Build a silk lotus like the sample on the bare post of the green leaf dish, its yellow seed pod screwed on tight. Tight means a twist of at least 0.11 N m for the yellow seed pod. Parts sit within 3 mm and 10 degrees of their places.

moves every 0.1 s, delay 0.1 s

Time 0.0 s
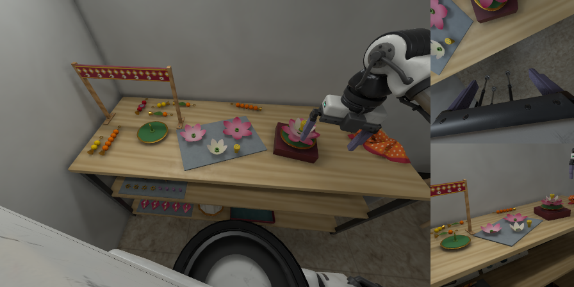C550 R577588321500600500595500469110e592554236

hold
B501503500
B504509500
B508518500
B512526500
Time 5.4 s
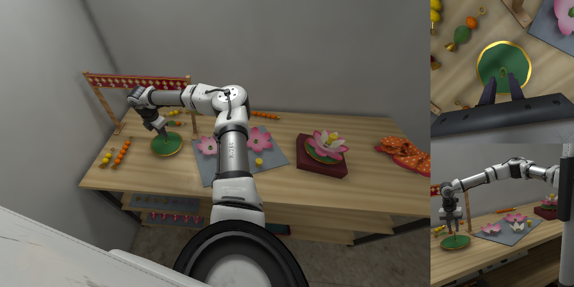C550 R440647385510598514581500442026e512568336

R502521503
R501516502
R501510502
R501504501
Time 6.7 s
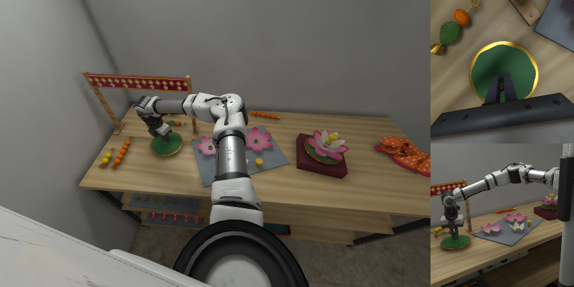C550 R441657386511598514581499442010e511573336

R501495499
R501488499
R500476500
R499463500
R499458497501498500500
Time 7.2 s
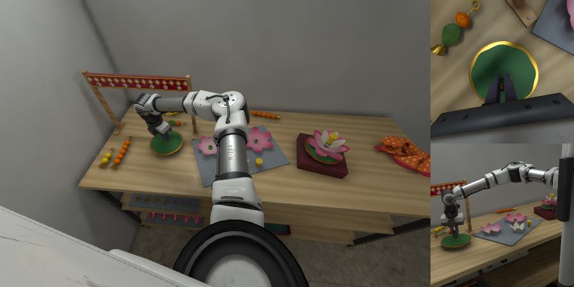C550 R442653385511599513581499442010e512572335

R501457492500494500500
R503468487500490500500
R505481482501486500500
R505492478500483500500
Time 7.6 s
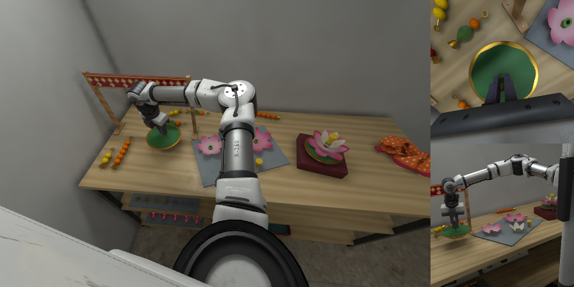C550 R442640382509598515587499452010e516564334

R505493478500483500500
R505493477500483500500
R506493476500482500500
R506494477500482500500
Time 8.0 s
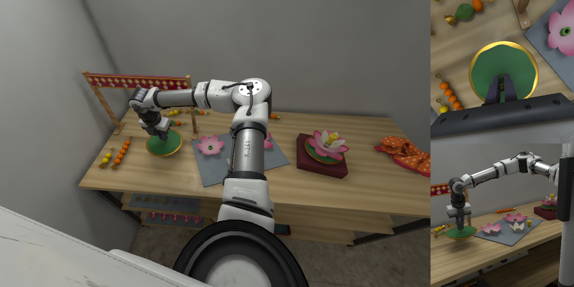C550 R444640372505599516597499477010e524561333

R506494477500483500500
R506494477500483500500
R506494477500482500500
R506495477500483500500
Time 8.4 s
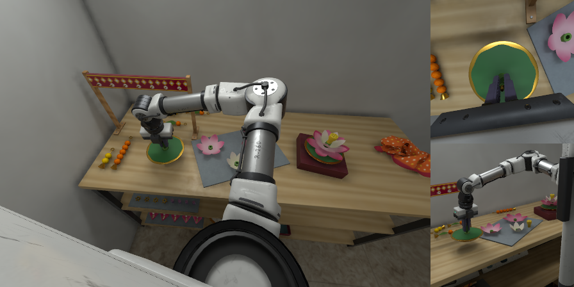C550 R447640362500599517600499504010e531560330

R505498479499485500500
R504508484499489500500
R503519490500493500500
R502524495
